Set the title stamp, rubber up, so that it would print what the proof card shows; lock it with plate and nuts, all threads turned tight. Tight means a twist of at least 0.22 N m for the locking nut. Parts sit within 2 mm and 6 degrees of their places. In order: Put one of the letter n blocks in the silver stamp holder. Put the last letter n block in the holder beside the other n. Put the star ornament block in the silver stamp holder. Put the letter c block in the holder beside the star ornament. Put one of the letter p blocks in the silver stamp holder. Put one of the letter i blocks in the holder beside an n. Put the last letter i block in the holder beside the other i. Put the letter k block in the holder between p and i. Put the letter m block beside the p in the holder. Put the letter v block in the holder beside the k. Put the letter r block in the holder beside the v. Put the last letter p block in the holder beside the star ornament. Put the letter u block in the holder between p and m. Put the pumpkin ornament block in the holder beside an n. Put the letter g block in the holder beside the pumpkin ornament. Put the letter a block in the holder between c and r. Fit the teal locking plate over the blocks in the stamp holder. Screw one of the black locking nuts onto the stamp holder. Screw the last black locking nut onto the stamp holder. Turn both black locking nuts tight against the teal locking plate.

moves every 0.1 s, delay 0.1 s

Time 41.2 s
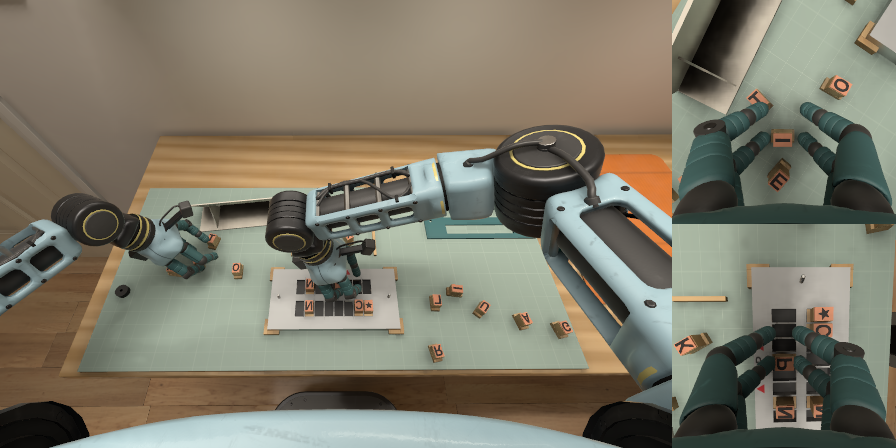C557 R508640306540591499501499400016t519484631i519516631m481517631r481484631e557560301 L433641322536591523554499416031t519524631i519477631m481476631r481524631e383575241 E500557

R501500499r500511497
Rm500488496
hold
Rt500494500i500506500m500494497r500505498 Lt500495500i500504500m500505500r500496500
R501499499t500488500i500511500m500502498r500497498
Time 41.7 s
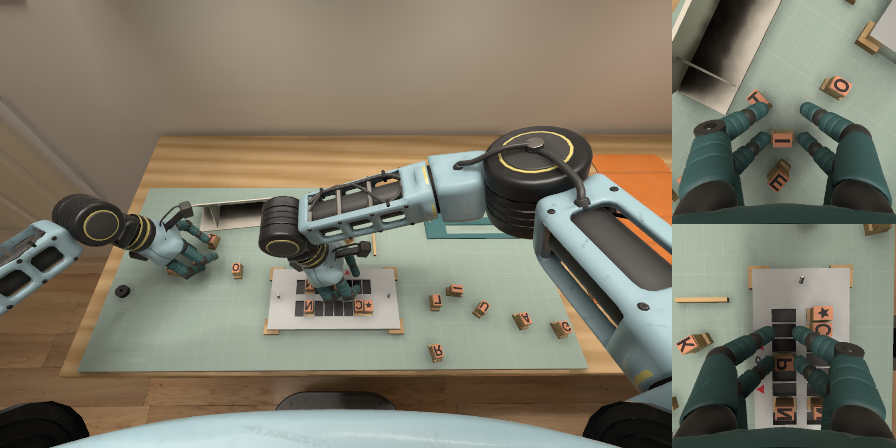C557 R507640306542591500501500400016t519484631i519516631m481517631r481484631e554560301 L432641322536591523554500416031t519524631i519477631m481476631r481524631e383576241 E500557

Rm500504498r500495498 L501500499t500495500i500504500
R501498499i500507500m500505498r500494498 Lt500496500i500504500m500505500r500496500
R501497499t500498500m500506500r500493500 Li500504500r500496500
R501495499m500507501r500494501 Lt500497499i500503499m500504499r500497499
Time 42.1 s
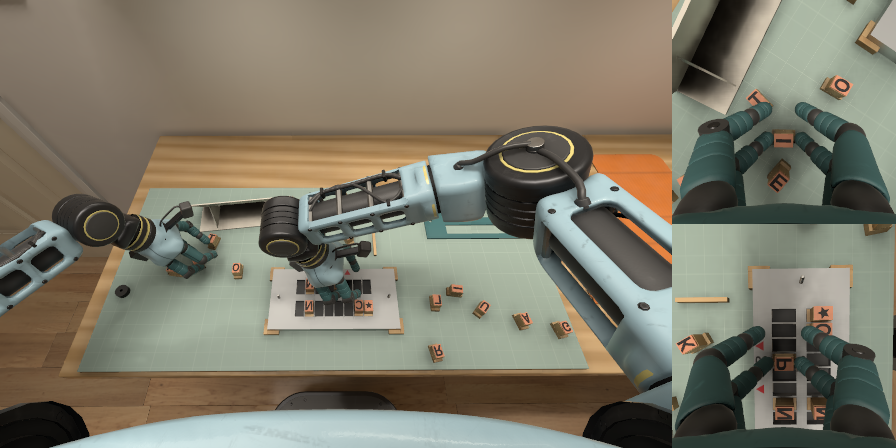C557 R507639306542591500501500400036t519473631i519525631m481519630r481480630e555560301 L433641322536591523554500416022t519519631i519480631m481481631r481520631e383576241 E500557

R501491499m500506502r500495502 Lt500493497i500510496m500511496r500489496
R501484499 L501495499t500489495i500516493m500518492r500483493
R502478499500501500500 L501490499i500514494m500517493
R508479498500506500500e509487503 L501482499t500496498i500508497m500515494r500485494
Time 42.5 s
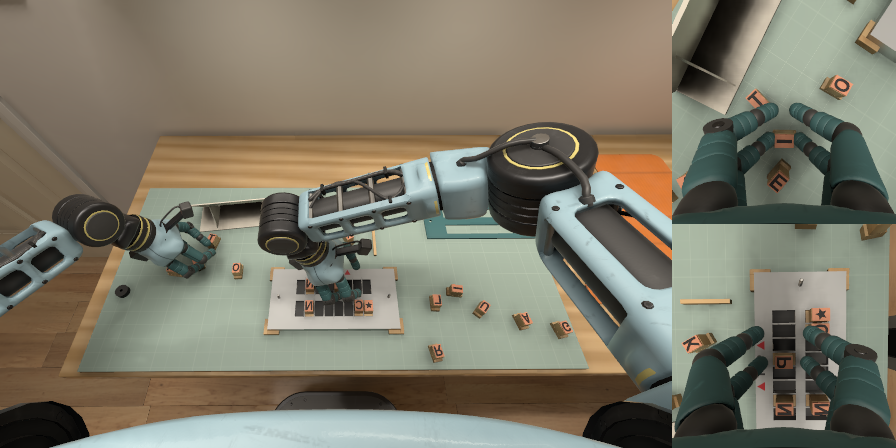C557 R507638306542591500501500400038t519472631i519527631m481526630r481474631e555559301 L433641322536591523554500416010t519513629i519487629m481484631r481518630e383576241 E500557

R517483497500513500500 L503475499t500508504i500490505m500500501r500499501
R529490496500524500500 L511471497500502501500
R542495495500534500500 L523471495499505501500m500500501r500498501
R554499494500544500500 L542479491497510502500t500503501
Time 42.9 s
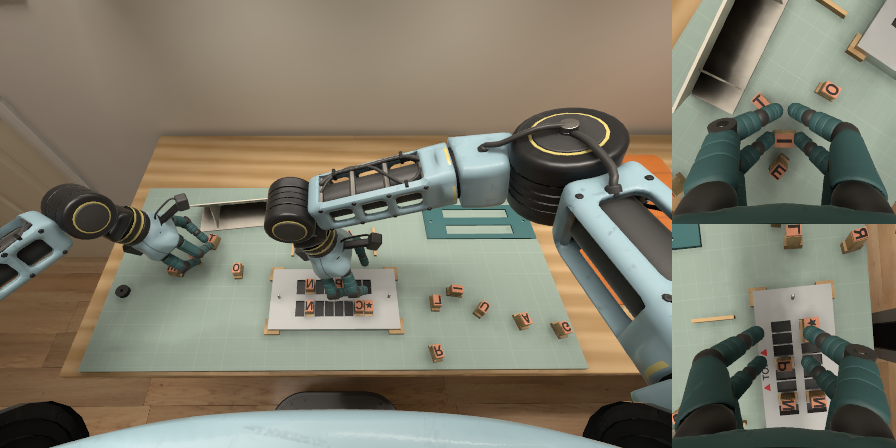C557 R512631305542591495488500401038t519472631i519527631m481527631r481472631e561556302 L434634322536591523554500416008t519513630i519489629m481483631r481518631e381572241 E500557

R561500493500551500500 L560488487495514503500m500502500r500496500
R564500493499555500500e574499480 L577496483494518504500
R566499493499557500500e573497473 L588498480494521505500m500503499
R565499493499557500500e574495464 L594499479494523506500m500504499
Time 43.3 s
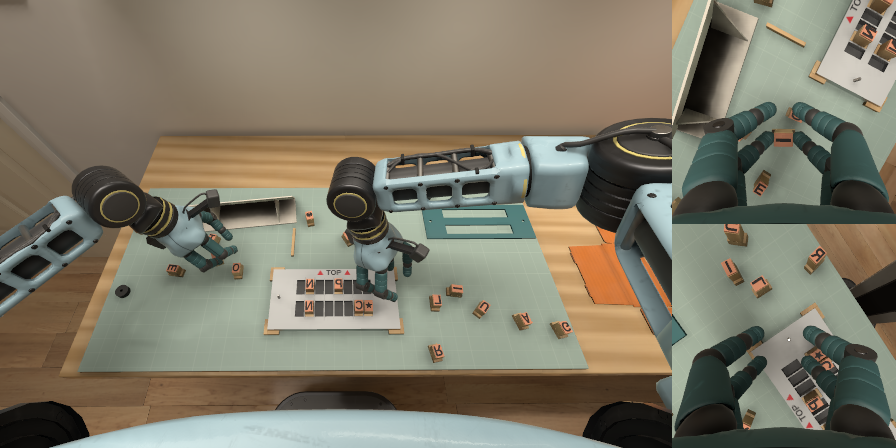C557 R530631303533591475439500421039t519473631i519527631m481527631r481472631e582556299 L450629318535593514542497409015t519516631i519485631m481482632r481517632e387581248 E500557

R564499493499556500500e571495456 L596499478494524506500r500496499
R560500494499553499500e561495454 L590499479494522506500m500505498
R554500496499547499500 L581499480495520506500r500496498
R542502497500537499500 L563502484497516505500m500505498
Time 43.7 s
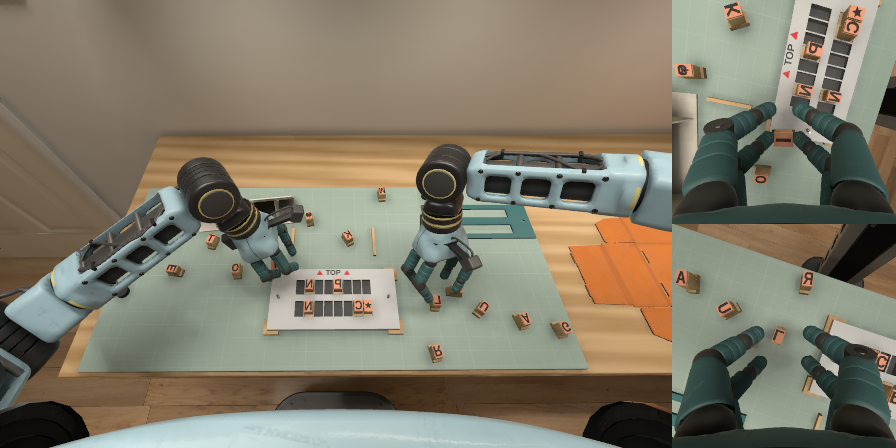C557 R550631301510591460403499474039t519473631i519527631m481527631r481472631e606554286 L481630311530595498518492402015t519516631i519485631m481482632r481517632e406593265 E500557

R529504498500527499500 L545506488498512503500r500495498
R516504498500516499500 L525506492m500505498
L511503496500503500500
Lm500506498
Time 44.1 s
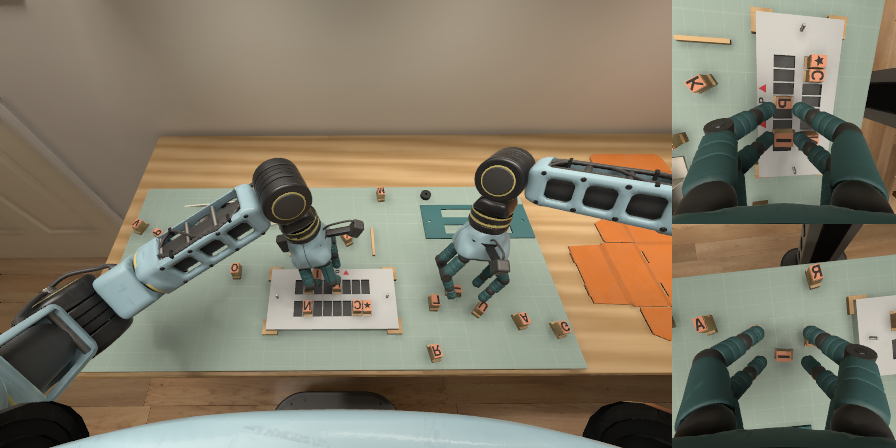C557 R560632301496591458400500508039t519473631i519527631m481527631r481472631e615554275 L497631307525596491503489401015t519516631i519485631m481483631r481517632e420596274 E500557

Lm500506499r500494498
hold
hold
L499500499m500507498
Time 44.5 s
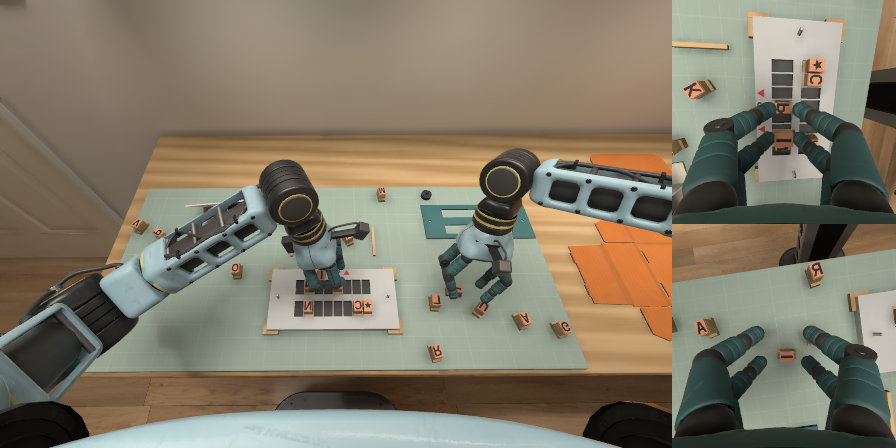C557 R562632301495591458401500512039t519473631i519527631m481527631r481472631e616554274 L499631307524597490502489401015t519516631i519485631m481483631r481517632e422596275 E500557

hold
R498499499 L497500499r500493497
R497499499
hold
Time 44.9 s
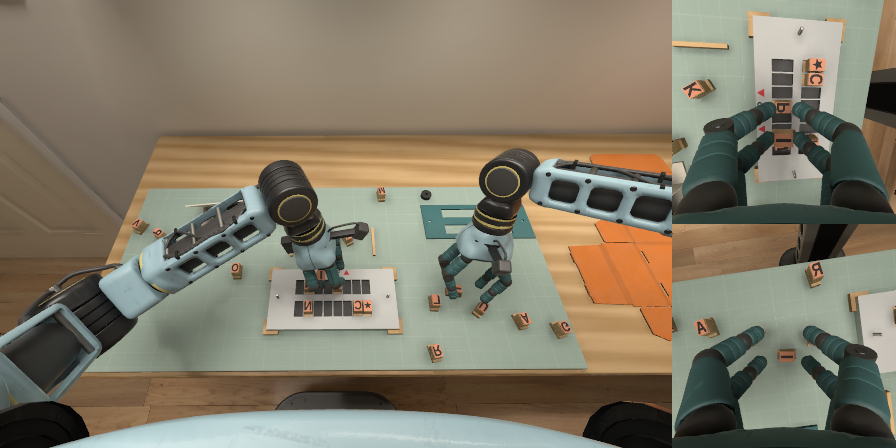C557 R562632301495591458401500512039t519473631i519527631m481527631r481472631e616554275 L499631307524596490502490401015t519516631i519485631m481483632r481517631e422596274 E500557

L499500499m500508497
hold
R500500499 Lr500493498
Lm500508497
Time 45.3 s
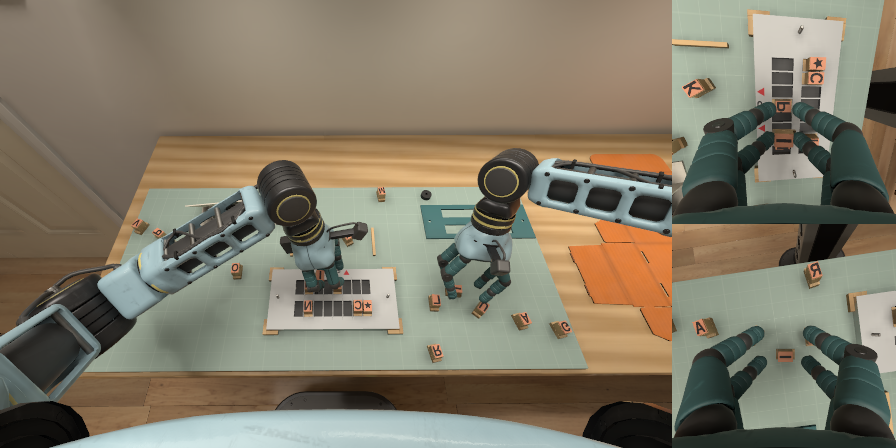C557 R561632301495591458401500512039t519473631i519527631m481527631r481472631e616554275 L499632307525596490502490401015t519516631i519485631m481483631r481517631e421596274 E500557

R500501499t500503499i500496499m500496499r500504499 L499503499r500492498
R499503499t500509498i500487497m500487497r500513497 L498510499
R499506499t500504499i500494499m500495499r500506499 L498515499499500500500
R498509499500501501500t500509498i500486496m500487496r500514496 L497516498r500491497
